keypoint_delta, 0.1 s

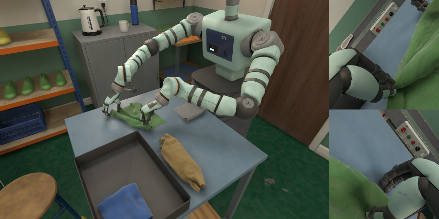R -260 564 722, 0 100 0, -78 0 -62, 39, tips 13 13 104, 18 67 105, 4 63 105. L -87 538 619, -16 98 -7, 89 17 42, 0, tips 14 -33 105, 18 -43 106, 5 -41 104. Base. Camera 576, -1 60 80, 100 1 0

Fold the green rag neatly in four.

R503501502509500508490500492t500491499i500501500m500503500 L500500500t502472486i498520490m499507497 B500500500
